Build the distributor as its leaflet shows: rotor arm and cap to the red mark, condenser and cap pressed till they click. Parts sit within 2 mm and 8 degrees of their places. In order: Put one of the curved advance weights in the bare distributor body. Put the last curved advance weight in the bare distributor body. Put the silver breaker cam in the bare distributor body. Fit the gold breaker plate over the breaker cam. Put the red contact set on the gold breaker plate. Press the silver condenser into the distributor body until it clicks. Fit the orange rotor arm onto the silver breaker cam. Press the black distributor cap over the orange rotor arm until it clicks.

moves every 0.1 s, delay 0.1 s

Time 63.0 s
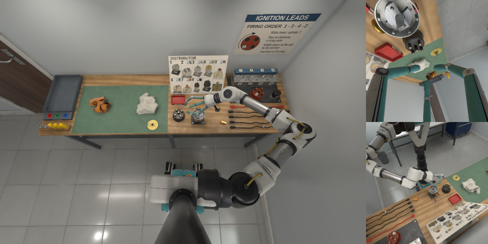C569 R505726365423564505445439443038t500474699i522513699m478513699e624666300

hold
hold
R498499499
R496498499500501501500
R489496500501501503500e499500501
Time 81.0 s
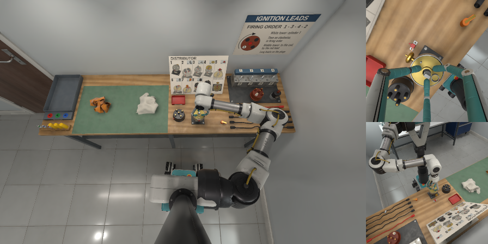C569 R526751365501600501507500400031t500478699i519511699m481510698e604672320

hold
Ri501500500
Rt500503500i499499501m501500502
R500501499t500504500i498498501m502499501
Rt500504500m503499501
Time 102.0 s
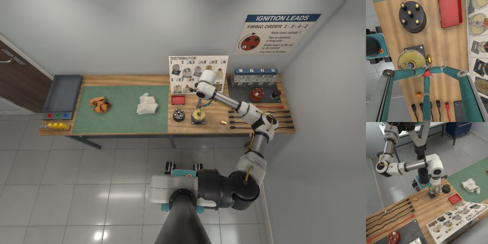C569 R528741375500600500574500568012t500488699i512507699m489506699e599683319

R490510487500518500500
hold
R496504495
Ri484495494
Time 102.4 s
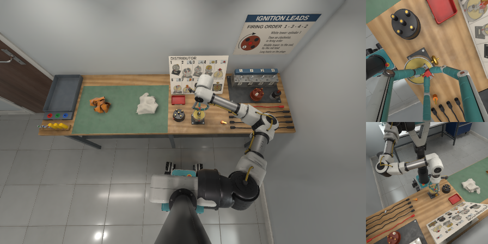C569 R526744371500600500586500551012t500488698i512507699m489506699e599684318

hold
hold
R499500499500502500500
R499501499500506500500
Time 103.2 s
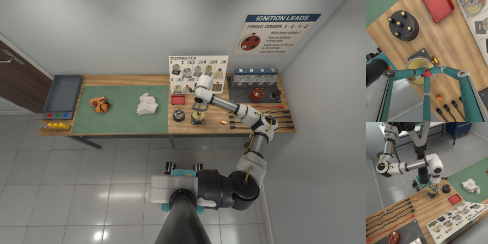C569 R526745371500600499590500543012t500489698i511507699m489506699e598685318

R499504499m515495494
R499505499
R499505499
R499505500500500500500
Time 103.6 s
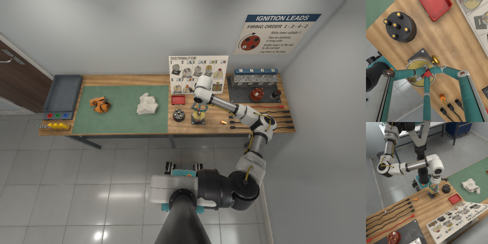C569 R526747371501600498592500539012t500489698i511507699m489506699e598686318

R499505500
R499505499
R499505499
R499505499
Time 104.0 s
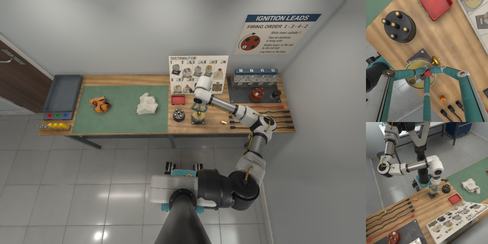C569 R526749371501600498592500539012t500489698i511507699m489507699e598687318

R499504499
R499503499
hold
hold
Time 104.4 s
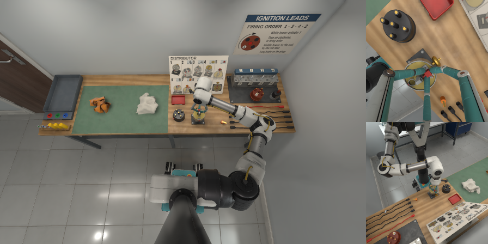C569 R526750371501600498592500539012t500489698i511507699m489507699e598687318

R499500499t500504499i488496496m511496497
R499499499t500501500i496498499m504499499
R499499499501500499500t500499500i501500500m499500500
Rt500499500i501501500m499500500
R499499498t500498500i501501500m499501500
R499499499500500500500t500497500i502501500m498501500
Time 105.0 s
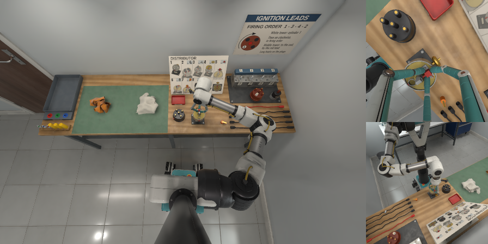C569 R526750371501600499592499539016t500488698i513508699m487508699e598687318

R499499499
Rt500498500
hold
Rt500499500
R499498499
R499492499t500501500
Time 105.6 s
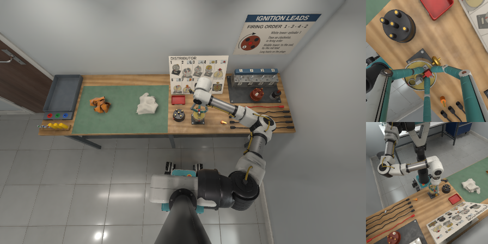C569 R526750371501600499592500539020t500484698i515509699m486509699e598687317

R499485499t500498500i502501500m498501500
R502475498t500497501
R508469497t500496501i502501500m498501500
R526470493500498500500t500497501e523482491
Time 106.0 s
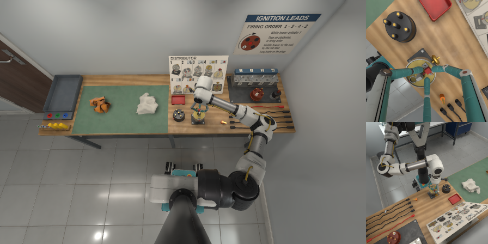C569 R526744370501600499592500539025t500482699i517510699m484510699e599685318

R545476490500496500500i501500500m499500500e537482479
R562487486500494500500e548484466
R572496484500492500500e552487456
R576504484500490500500e551488451
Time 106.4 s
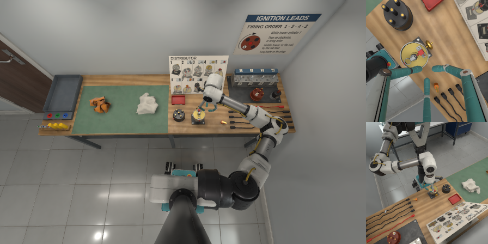C569 R544739367501600499590500544027t500480699i517510699m483510699e612680309

R577508484500488500500e548487448
R577512483500487500500
R577513483500487500500
R577516483500487500500
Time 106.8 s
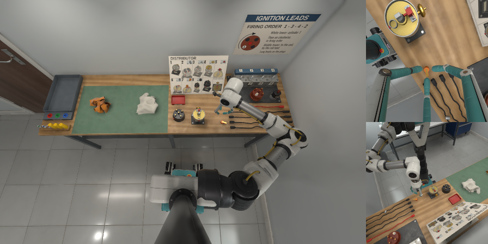C569 R568742363500600500583500556027t500480699i517510699m483510699e626676293

R577517484500486499500
R577518484500486499500
R577519484500486499500
R576520484500486500500
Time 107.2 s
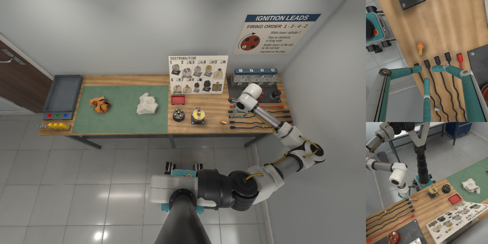C569 R593748358500600500574500568027t500480699i518510699m483510699e635671277

R576521484501486500500
R576522484501487500500
R575522483501488499500
R574523484501489499500
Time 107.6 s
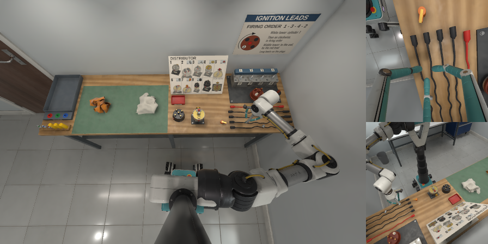C569 R617756354500600500563500578027t500480699i518510699m483510699e639667266

R571523485501490499500
R564523486500492499500e503493488
R554521488500494499500
R541517491
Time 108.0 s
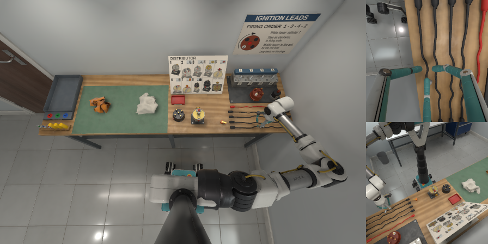C569 R638764349500600500555500583027t500480699i518510699m483510699e640665261

R528514493
R515508496
hold
R501500499
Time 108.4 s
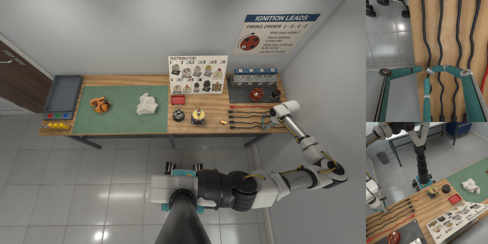C569 R645768348501600500554500584027t500480699i518510699m483510699e640665260

hold
hold
R498503498
R497508497
R497514496500501501500
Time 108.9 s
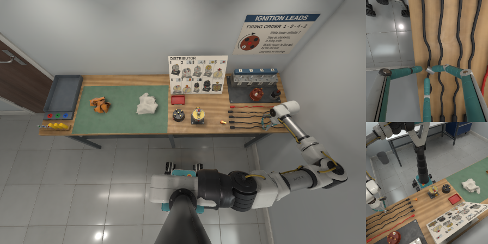C569 R645769348501600500554499584027t500480699i518510699m483510699e640665260

R497517497
R498516497
R498513498
R498508498
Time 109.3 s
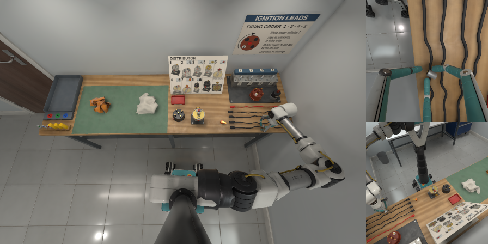C569 R645775347500600500555500584027t500480699i518510699m483510699e640667261

hold
hold
R499499499
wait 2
Rt500505500i496498500m504498500
hold
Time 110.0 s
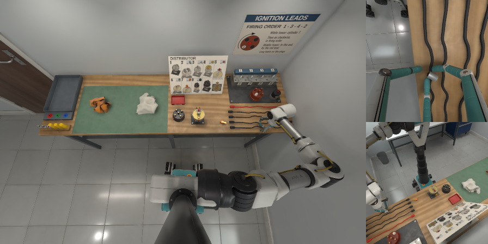C569 R645776347500600500555500584027t500480699i517510699m483510699e640668261

Rt500505500i496498500m504498500
hold
Rt500503498i495497498m505497498
Rt500503499
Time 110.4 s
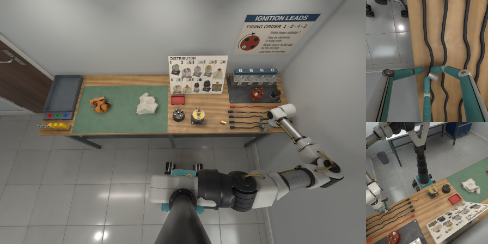C569 R645776347500600500555500584018t500486699i514508700m486508699e640668261

Rt500503499i494497498m505497498
hold
Rm505499499
hold
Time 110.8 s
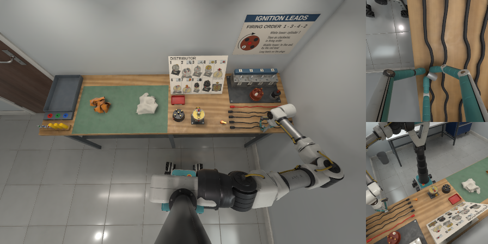C569 R645776347500600500555500584013t500490698i513506699m487505699e640668261

hold
hold
R499494499
R499486499
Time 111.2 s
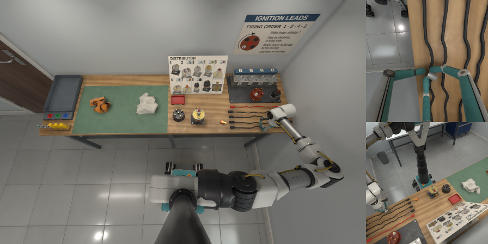C569 R645776347500600500555500584013t500490698i513506699m487505699e640668261

R498478499500493500500
R497472499500481500500
R491472499500467500500
R483475499500454500500
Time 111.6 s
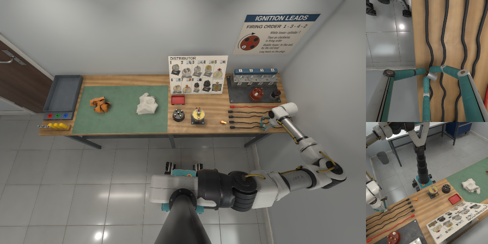C569 R644770347500600500545500589013t500490698i513506699m487505699e640665259

R472480500500446500500
R463484501500442499500
R455487502500442500500
R449489503500445500500
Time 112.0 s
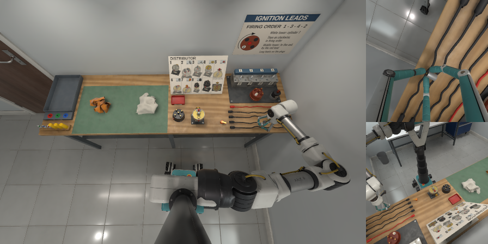C569 R636764347500600500489500599013t500490698i513506699m487505699e641664259

R447491503500448500500
R445493503500452500500e497506513
R445495504500455500500e497505514
R444496504500457500500
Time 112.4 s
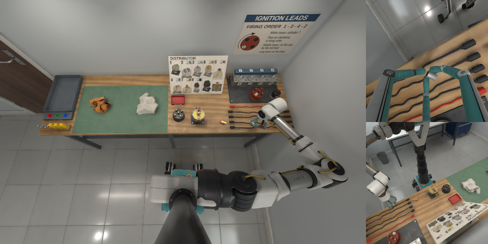C569 R619761349500600500437500577013t500490698i513506699m487505699e640665262

R445497504500458500500
R445497504500458500500
R445499504500459500500
R445499504500459500500
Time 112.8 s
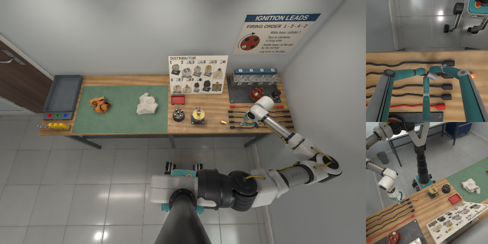C569 R602761350500600500409500540013t500490698i513506699m487505699e638669268

R444499504500459496500
R443499504500459490500
R442500503501459483500
R442500502504459477500
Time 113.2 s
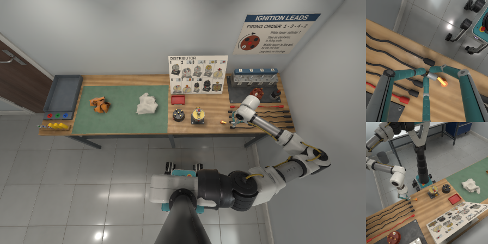C569 R585761352506600501400506496013t500490698i513506699m487505699e633675279

R444500500507459473500
R447501498511460472500e469528538
R453502496515460473500e472526528
R458504495518461475500e478524517
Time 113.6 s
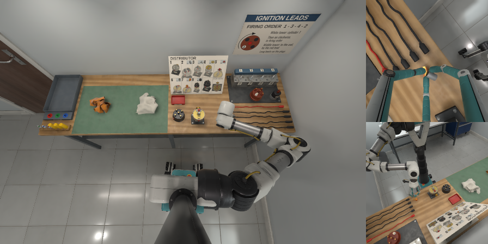C569 R570761353530594517418534455013t500490698i513506699m487505699e623685292

R465505493520461478500e486522505
R471507492522461480500e494519494
R478508491524462483500e505512483
R485510491526462486500e514504474
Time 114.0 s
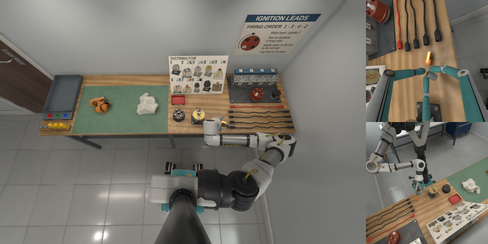C569 R561763353537578551454563437013t500490698i513506699m487505699e620692293

R490513491528467487500
R494518490532477487500
R494522491533486488500e490535479
R495525492530493491500e482541482
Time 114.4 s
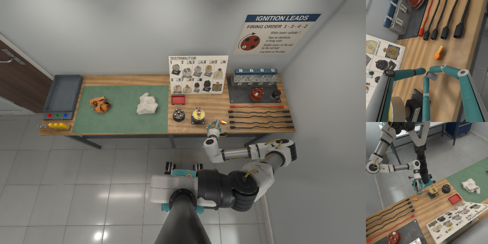C569 R557766354526552581484585451013t500490698i513506699m487505699e620697287

R496520493522496494500
R497513495513498497500
hold
hold
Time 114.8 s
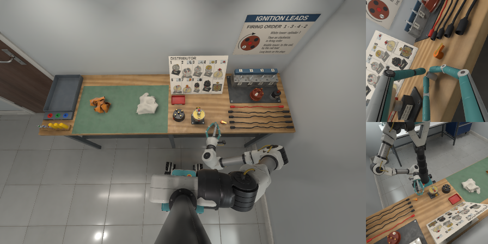C569 R556771353525530592492595471013t500490698i513506699m487505699e616706283

hold
hold
R499501499
R499503499
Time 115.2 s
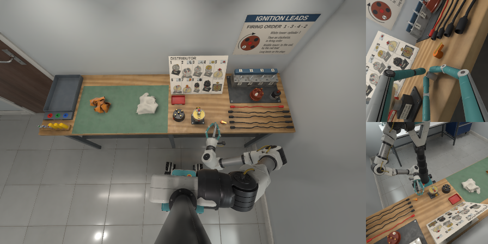C569 R556771353525529592492596472013t500490698i513506699m487505699e616706283

R498503498
R498502497
Rt500498500i497500499m503501499
Rt500495501i500502500m500503500
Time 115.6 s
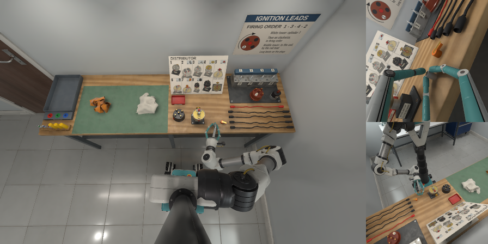C569 R556772352525529592492596472013t500489698i513505699m487504699e615707283

Rt500494502i502504501m498504501
R499499500499500500500t500494501i503504501m497504501
R499497500493500501500t500495501i504504501m495504501
R500495501485500503500t500496500m497502500
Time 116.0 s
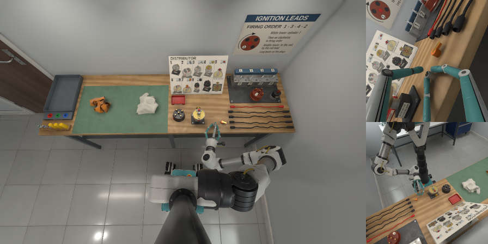C569 R556773352525531592492595470024t500481700i516509699m484509700e616707283

R500494502479500505500t500498500
R500494502477500507500
R499494502476500507500
R499494502476500507500
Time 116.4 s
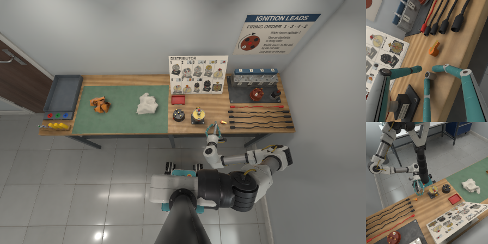C569 R556773352522553582486585449028t500479700i518510700m482510699e621699283

R499494502475500507500
R500494502475500507500e515468505
R499495502475500507500e513468507
R500495502475500507500
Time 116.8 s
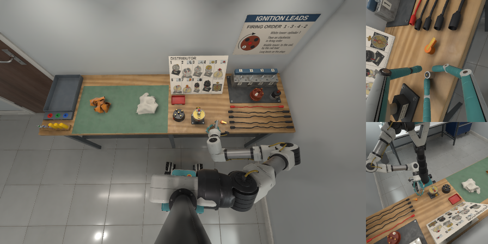C569 R556773352518575564480567428028t500479700i518510700m482510699e626690285

R499496503475500507500
R500496503475500507500
R499496503475500507500
R500496503475500507500
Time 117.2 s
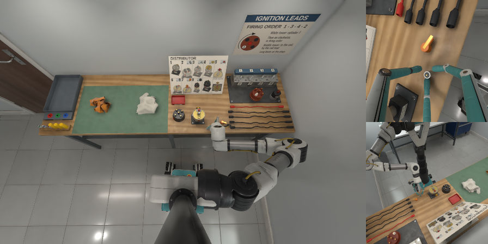C569 R556774352511590542476543413028t500479700i518510700m482510699e627682288

R500496503475500507500
R500497504475500507500
R499497504475500507500
R499498504476500507500
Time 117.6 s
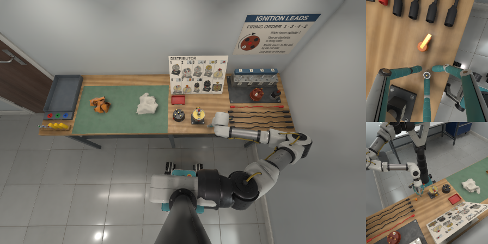C569 R556774352504599516474517405028t500479700i518510700m482510699e626675293

R498497502482500505500
hold
hold
hold
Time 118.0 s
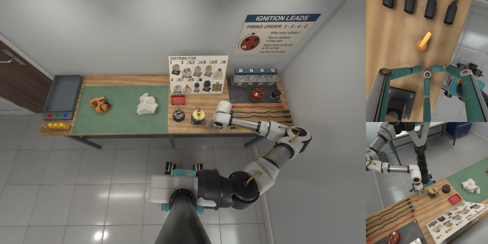C569 R556774351500600501474501404028t500479700i518510700m482510699e625673297

hold
hold
Rt500503500i497498500m502499500
Rt500505500i495497500m504498500
Rt500505500m504498500
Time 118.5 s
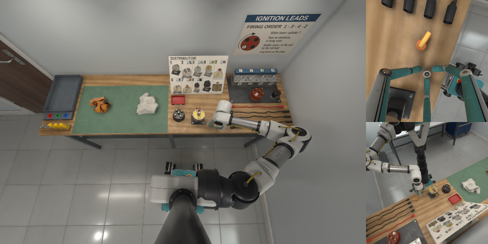C569 R556774351500600500474500404023t500482700i515509700m484509699e624673297

Rt500505500i495497500m504498500
Rt500505500i496498500m504498500
Rt500501500i499499500m501500500
Rt500507497i491494496m508495497
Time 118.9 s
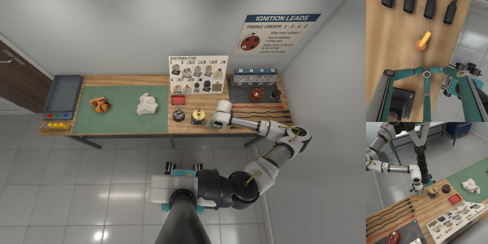C569 R556774351500600500474500404015t500487700i512507700m488508700e624673297

Rt500513495i483490492m516490493
Rt500514494i482489491m518489492
Rt500514495i481489492m519489492
Rt500515494i480488491m520488491
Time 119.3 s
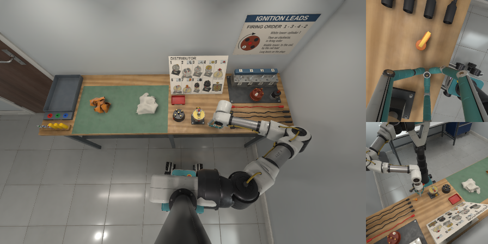C569 R556774351500600500474500404011t500489698i510506699m489507699e624673297

Rt500516494i479487490m522487490
hold
Ri478487490
hold
R499495499
R498491499
R498484499
